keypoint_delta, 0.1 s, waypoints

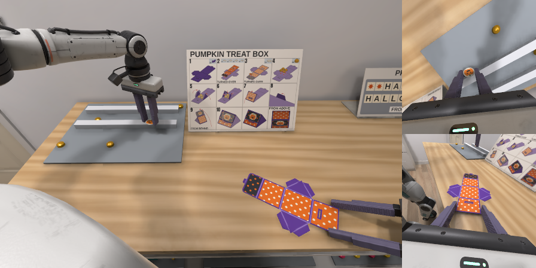R 345 481 201, -73 53 44, 51 0 86, 75. L -186 425 533, 0 100 0, -93 -1 38, 35. Base. Head 31 43. Camera 498, 0 68 73, 100 0 0

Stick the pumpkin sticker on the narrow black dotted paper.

R500501500503500504498500496 L540498474511501507492500490 B500500500 E496499
